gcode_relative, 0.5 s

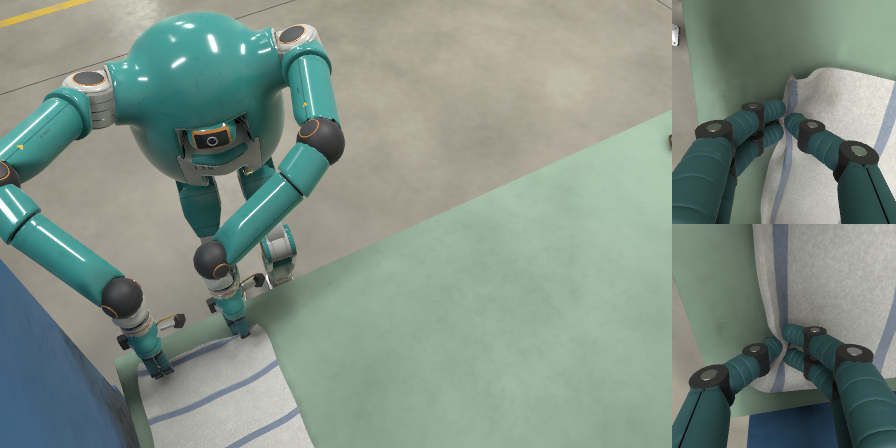R 580 -227 820, 12 2 -99, 98 14 13, 0, tips 0 -10 147, 12 6 148, -12 7 148. L 550 -55 819, 11 3 -99, 97 23 12, 0, tips 0 9 147, 12 -7 148, -12 -7 148. Base. Camera 1186 2 1971, -58 15 -80, 30 95 -4

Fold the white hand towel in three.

T1 G91 G1 X-0.1 Y0.6 Z13.6 A-0.3 B-0.4 C0.0 S0.3
T1 M100 (thumb) 0.0 29.3 -19.8
T1 M100 (index) 0.0 -18.3 -12.4
T1 M100 (middle) 0.0 -24.3 -13.9
T2 G91 G1 X0.2 Y0.4 Z12.2 A-0.1 B0.0 C-0.3 S0.0
T2 M100 (thumb) 0.0 -30.3 -19.9
T2 M100 (index) 0.0 19.9 -13.9
T2 M100 (middle) 0.0 19.6 -13.7
